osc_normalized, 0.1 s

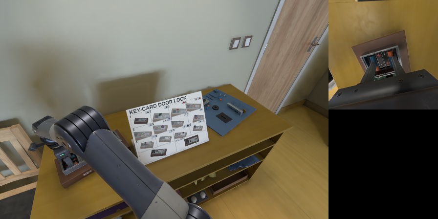R 611 254 78, 0 0 -100, 100 8 0, 45. Base. Camera 13 107 734, 64 -43 -64, -55 -83 0

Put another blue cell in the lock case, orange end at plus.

[-0.001, 0.002, -0.028, 0.000, 0.000, 0.000, 0.18, 0.000, 0.000, 0.000]
